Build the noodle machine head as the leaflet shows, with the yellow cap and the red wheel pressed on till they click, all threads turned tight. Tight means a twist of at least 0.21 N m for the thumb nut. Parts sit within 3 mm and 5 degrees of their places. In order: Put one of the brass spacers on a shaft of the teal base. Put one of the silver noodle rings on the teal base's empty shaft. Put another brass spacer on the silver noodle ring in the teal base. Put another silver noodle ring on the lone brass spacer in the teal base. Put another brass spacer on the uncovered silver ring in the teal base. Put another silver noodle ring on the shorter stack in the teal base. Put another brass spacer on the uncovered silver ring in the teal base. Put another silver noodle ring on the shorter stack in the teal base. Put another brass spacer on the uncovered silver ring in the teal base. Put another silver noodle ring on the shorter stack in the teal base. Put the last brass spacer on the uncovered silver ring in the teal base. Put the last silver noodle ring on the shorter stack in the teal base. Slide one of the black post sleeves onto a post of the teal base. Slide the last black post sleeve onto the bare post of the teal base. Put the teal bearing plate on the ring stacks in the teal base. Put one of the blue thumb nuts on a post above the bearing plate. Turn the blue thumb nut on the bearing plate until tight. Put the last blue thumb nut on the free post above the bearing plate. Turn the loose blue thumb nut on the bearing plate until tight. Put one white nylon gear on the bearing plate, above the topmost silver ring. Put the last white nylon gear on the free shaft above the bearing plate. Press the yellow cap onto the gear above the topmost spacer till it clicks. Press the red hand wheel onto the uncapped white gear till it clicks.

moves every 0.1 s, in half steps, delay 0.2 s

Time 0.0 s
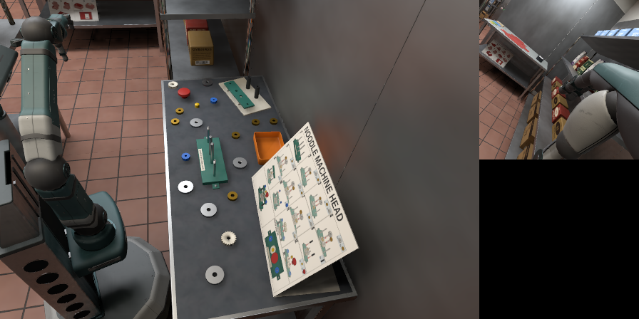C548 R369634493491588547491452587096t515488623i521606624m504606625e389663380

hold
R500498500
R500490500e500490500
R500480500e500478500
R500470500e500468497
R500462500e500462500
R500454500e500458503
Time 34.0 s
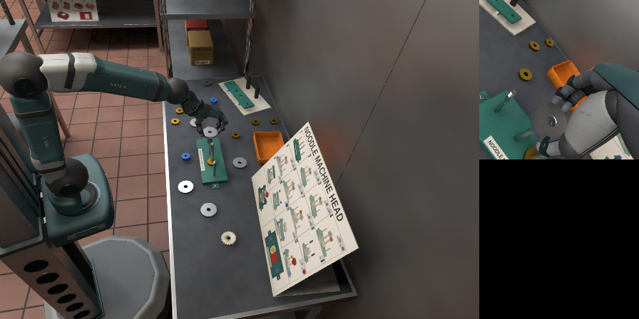C548 R488688453500600500589500545044t515517624i524577625m507576625e391604399

R503506500t500516498
R503508500
R502508499
R500508500
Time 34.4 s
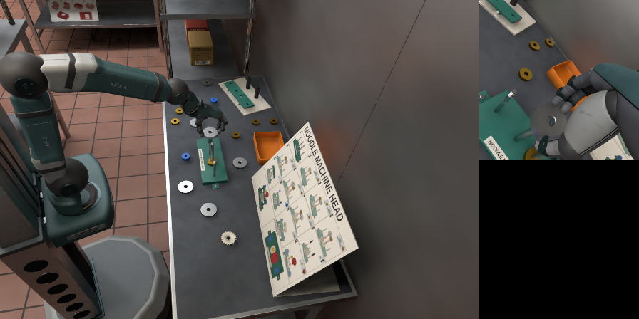C548 R489688453500600500589500545044t517517624i523577625m507576625e391604399

R500508500
R500508500
R500508500
R500506500
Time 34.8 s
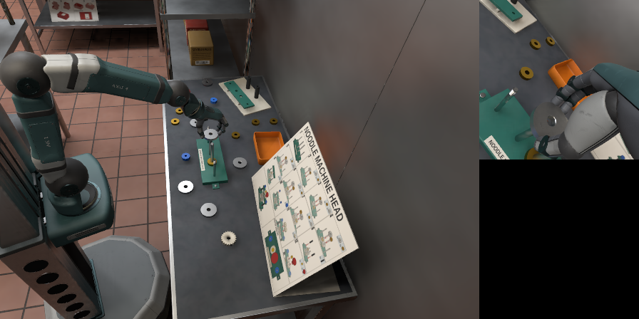C548 R489690453500600500589500545044t516517625i523577625m507576625e392604399

hold
hold
hold
R500524500
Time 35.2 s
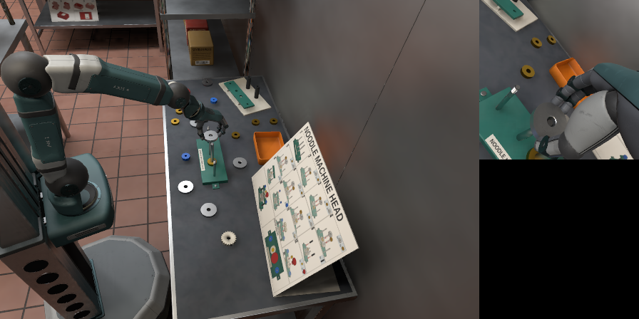C548 R489692453500600500589500545044t516517625i523577625m507576625e392604400

R500552500t500516497i500492499
R500570500
R500576500
R500570500
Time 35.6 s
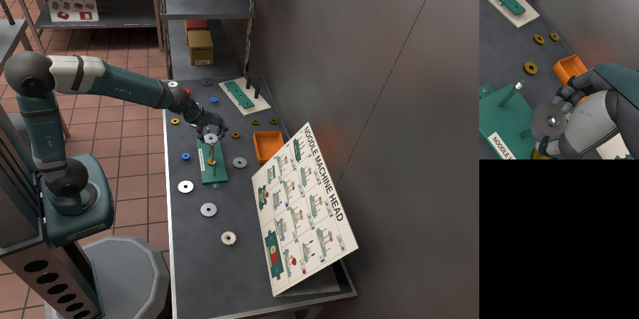C548 R489697453500600500589500545044t515517625i524577625m507576625e395604401

R500554500
R500528500
hold
hold
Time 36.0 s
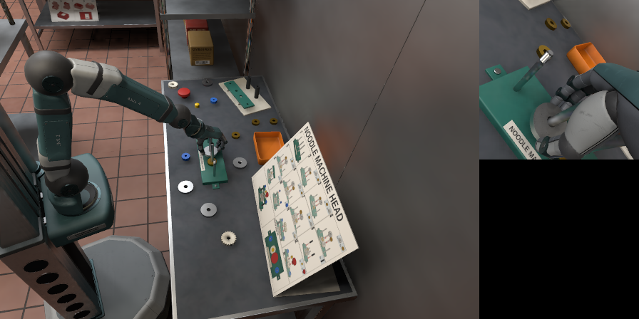C548 R489712453500600500589500545044t515517625i524576625m507576625e402606405

R500500500t501512498i499494499m500495499
Rt500504500i500498500m500498500
Rt500499500i500501500m500501500
Rt500497500i500503500m500503500
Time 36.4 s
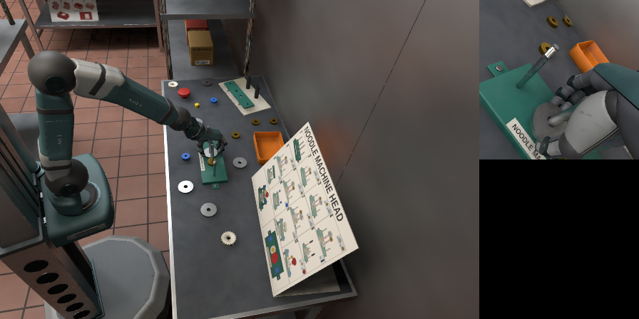C548 R489713453500600500589500545044t515517625i524576625m507576625e403606405

Rt500495500i500505500m500505500
Rt500494500i500506500m500507500
Rt501496500i500504500m500504500
hold
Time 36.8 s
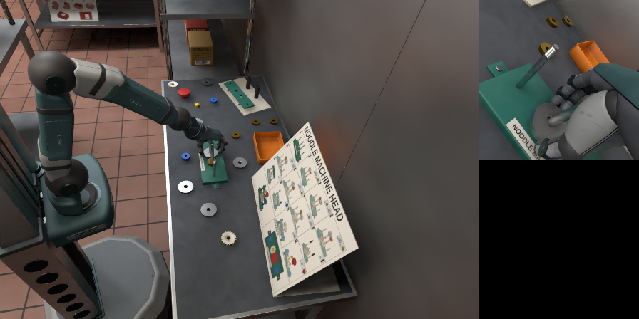C548 R489713453500600500589500545051t514513625i524580625m507579625e403606405

R499496498t501506500i500495500m500495500
R499474498t500506500
R500446500
R500420500t500503500i499498500
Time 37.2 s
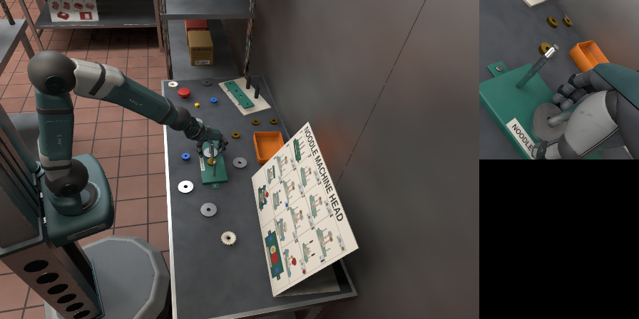C548 R489713453500600500589500545056t515511625i524582625m507582625e403606405

R500404500t500499500
R501402502t500505499i499497500m500497500
R504414505t500500499i501500500m500499500
R514444517498498501500i500501500
